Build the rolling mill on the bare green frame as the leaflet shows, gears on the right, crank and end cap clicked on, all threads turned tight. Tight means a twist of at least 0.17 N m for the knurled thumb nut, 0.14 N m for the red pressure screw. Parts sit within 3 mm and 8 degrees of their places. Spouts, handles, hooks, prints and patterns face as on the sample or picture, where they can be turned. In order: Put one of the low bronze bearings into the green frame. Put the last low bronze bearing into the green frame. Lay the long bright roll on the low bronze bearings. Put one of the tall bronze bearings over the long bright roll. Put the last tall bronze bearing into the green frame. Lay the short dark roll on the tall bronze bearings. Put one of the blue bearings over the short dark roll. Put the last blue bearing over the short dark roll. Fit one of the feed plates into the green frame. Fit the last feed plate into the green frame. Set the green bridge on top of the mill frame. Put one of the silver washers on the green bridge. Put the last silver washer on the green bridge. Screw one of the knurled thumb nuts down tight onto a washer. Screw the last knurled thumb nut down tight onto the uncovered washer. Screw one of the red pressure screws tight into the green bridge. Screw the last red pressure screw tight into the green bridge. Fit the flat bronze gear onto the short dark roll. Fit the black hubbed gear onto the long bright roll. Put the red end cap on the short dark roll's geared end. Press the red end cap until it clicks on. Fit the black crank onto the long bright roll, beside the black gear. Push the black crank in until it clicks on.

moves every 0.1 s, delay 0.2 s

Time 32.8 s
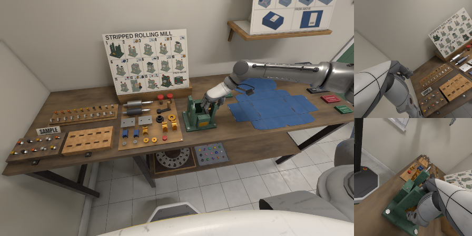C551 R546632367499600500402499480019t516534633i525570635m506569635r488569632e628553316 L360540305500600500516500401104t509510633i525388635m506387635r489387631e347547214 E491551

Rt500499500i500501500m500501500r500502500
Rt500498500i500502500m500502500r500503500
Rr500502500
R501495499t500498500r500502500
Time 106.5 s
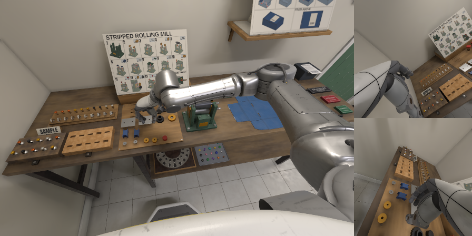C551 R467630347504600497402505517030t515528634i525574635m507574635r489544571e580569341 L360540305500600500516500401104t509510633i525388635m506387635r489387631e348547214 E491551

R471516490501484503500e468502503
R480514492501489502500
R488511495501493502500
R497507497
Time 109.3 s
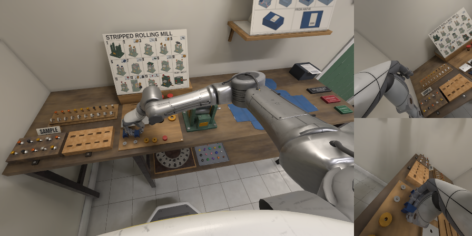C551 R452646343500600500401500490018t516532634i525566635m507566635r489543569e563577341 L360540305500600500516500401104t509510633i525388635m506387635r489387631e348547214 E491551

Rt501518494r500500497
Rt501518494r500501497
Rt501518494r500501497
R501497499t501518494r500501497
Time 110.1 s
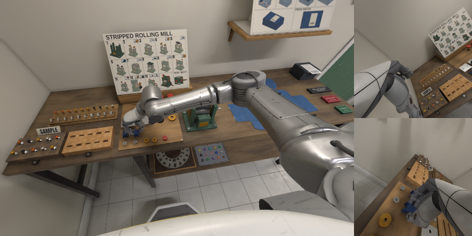C551 R452645343500600500401500490018t516532633i526566635m507566635r489545562e563576341 L360540305500600500516500401104t509510633i525388635m506387635r489387631e348547214 E491551

R508448502t501519494r500501499
R515448503t501519494e514462506
R528455507t501519494
R540463510500499500500t501519494
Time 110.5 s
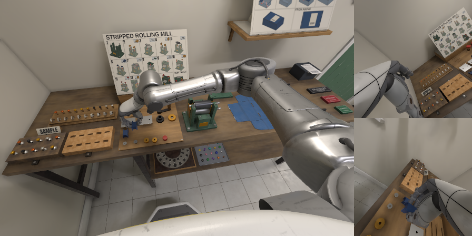C551 R453626343500600500401500490018t516532634i526566635m507566635r489546560e565567343 L360540305500600500516500401104t509510633i525388635m506387635r489387631e348547214 E491551

R549472512t501519494
R552477514499498500500t501519494
R554483514t501519494
R554485514499499499500t501519494
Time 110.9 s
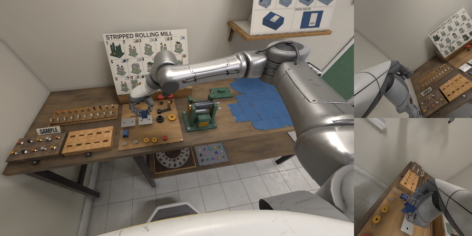C551 R469612347499600501401499489018t516532634i526566635m507566635r489546560e579554343 L360540305500600500516500401104t509510633i525388635m506387635r489387631e348547214 E491551

R555487514500499499500t501519494e542484484
R555487514t501519494e540484482 Le500499500
R555487515500499499500t501519494
R555487515499499499500t501519494
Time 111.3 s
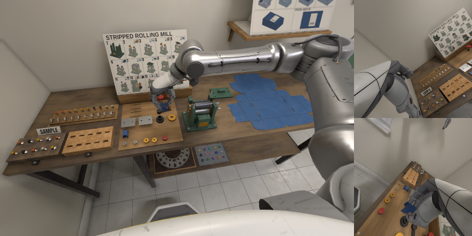C551 R490607353499600501401500487018t516532634i526566635m507566635r489546560e598549337 L360541305500600500516500401104t509510633i525388635m506387635r489387631e348548214 E491551

R556486515499498500500t501519494
R556487515t501519494
R556487515500499499500t501519494e528490478
R555487514500499499500t501519494e524488479
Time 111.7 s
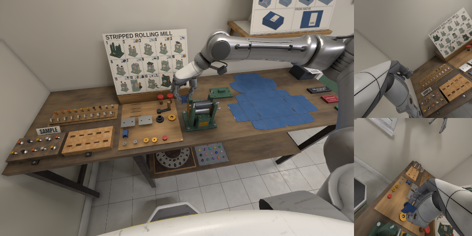C551 R512601359499600500401499485018t516532634i526566635m507566635r489546560e613543328 L360540305500600500516500401104t509510633i525388635m506387635r489387631e348547214 E491551

R555490515t500519495
R553495514499499499500t500519495
R546510512499499499500t500519494
R534524509t500519494
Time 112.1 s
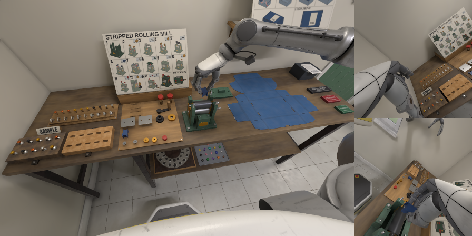C551 R534596366499600501401500484018t515532634i526566635m507566635r489546560e625539319 L360540305500600500516500401104t509510633i525388635m506387635r489387631e348547215 E491551

R519528505t500519494
R508521501t500519494
R502511499t500519494
Rt500519494
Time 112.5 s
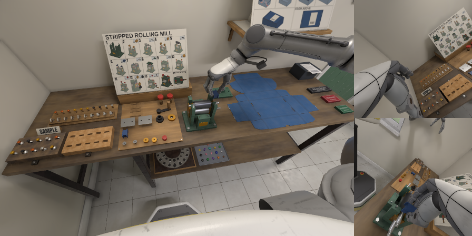C551 R545605369500600500401500483018t515532634i526566635m507566635r489546560e629542314 L360540305500600500516500401104t509510633i525388635m506387635r489387631e347547214 E491551

Rt500519494
Rt500519494
R501500499t500519494
R500504498501500500500t500519494
R498508497502499501500t500519494e500501500
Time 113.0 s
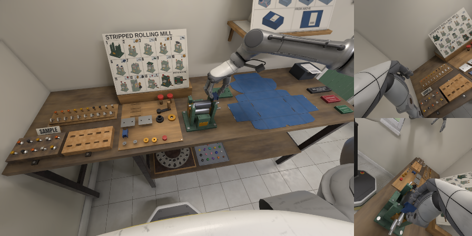C551 R545607369500600500401500483018t515532634i526566635m507566635r489546560e629544315 L360540305500600500516500401104t509510633i525388635m506387635r489387631e347547215 E491551

R499509498t500519494
R500508499t500519494i498492498
R501509499t500519494
R501507499t500519494
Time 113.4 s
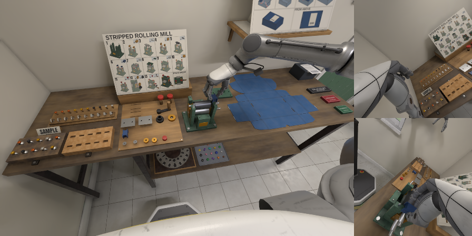C551 R545610369500600501402500482018t515532634i526566635m507566635r489546560e629545314 L360540305500600500516500401104t509510633i525388635m506387635r489387631e347547214 E491551

R501504499t500519494
Rt500519494
Rt500519494
Rt500519494
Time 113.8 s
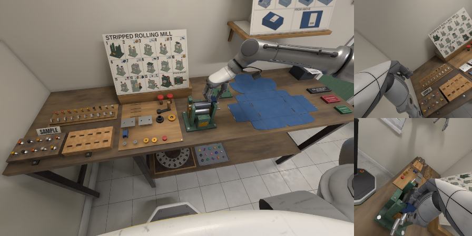C551 R545613369500600501402500482018t515532634i525566635m507566635r489546560e629546315 L360541305500600500516500401104t509510633i525388635m506387635r489387631e347547214 E491551

Rt499519494
Rt499519494
Rt499519494
Rt499519494
R500500499t499519494
Rt499519494
Rt499519494
Rt499519494
R501500500t499510497i500496498m500495498
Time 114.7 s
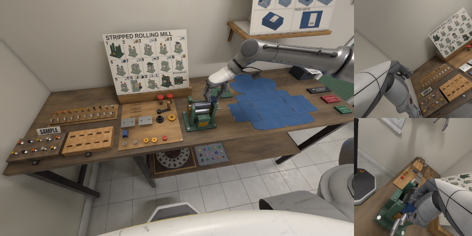C551 R545613369500600501402500482018t515532634i525566635m507566635r489546560e629546315 L360541305500600500516500401104t509510633i525388635m506387635r489387631e347547215 E491551

Rt500501500i500500501m500499500
Rt500499500i500501500m500501500
hold
Rt500500499i500502500m500501500
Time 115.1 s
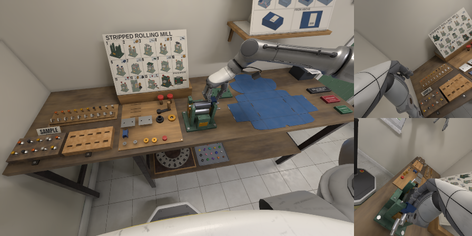C551 R545613369499600501402500482020t515530634i525566636m507566635r489546560e629546315 L360541305500600500516500401104t509510633i525388635m506387635r489387631e347547215 E491551

Ri500502500m500501500
Rt500497500i500505500m500504500
Rt500498500i500506500
Ri499506501
